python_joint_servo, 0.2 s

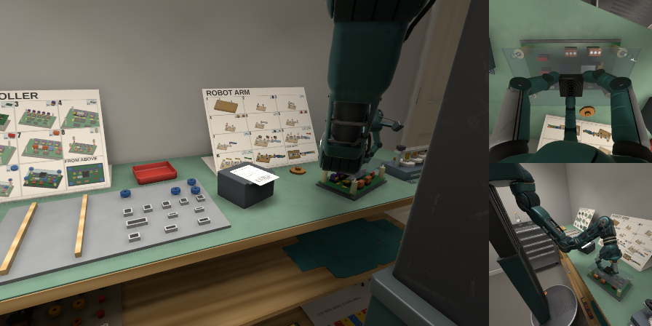R joints 46 31 97 -35 -103 -135, 362 -377 88, 0 0 -100, 28 96 0, 42, tips 0 -28 152, 27 15 152, -25 14 152. Torso joints 676. Base. Camera -170 290 365, 83 -43 -36, -45 -89 3
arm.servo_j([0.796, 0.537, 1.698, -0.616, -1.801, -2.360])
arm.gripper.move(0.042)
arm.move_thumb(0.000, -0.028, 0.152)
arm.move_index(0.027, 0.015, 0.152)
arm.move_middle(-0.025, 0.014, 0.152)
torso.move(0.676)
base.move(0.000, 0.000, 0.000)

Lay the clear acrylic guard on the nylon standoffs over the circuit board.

arm.servo_j([0.792, 0.528, 1.688, -0.623, -1.783, -2.349])
arm.gripper.move(0.027)
arm.move_thumb(0.000, -0.012, 0.147)
arm.move_index(0.010, 0.001, 0.144)
arm.move_middle(-0.008, 0.004, 0.144)
